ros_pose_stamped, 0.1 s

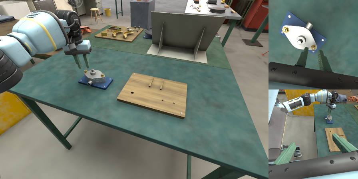R 345 -166 397, 14 81 -57, 98 -4 19, 110. L 679 387 90, 3 -1 -100, -25 97 -2, 30. Camera 207 18 422, 72 16 -68, 22 -98 0
right_pose: {position: {x: 0.3454, y: -0.1658, z: 0.3968}, orientation: {x: -0.608, y: -0.646, z: -0.387, w: 0.252}}
right_gripper: {position: 0.1100}
left_pose: {position: {x: 0.6791, y: 0.3874, z: 0.0903}, orientation: {x: -0.126, y: 0.992, z: -0.007, w: 0.014}}
left_gripper: {position: 0.0298}

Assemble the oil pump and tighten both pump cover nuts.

right_pose: {position: {x: 0.3451, y: -0.1656, z: 0.3968}, orientation: {x: -0.608, y: -0.646, z: -0.387, w: 0.252}}
left_pose: {position: {x: 0.6782, y: 0.3876, z: 0.1200}, orientation: {x: -0.127, y: 0.988, z: 0.003, w: 0.089}}
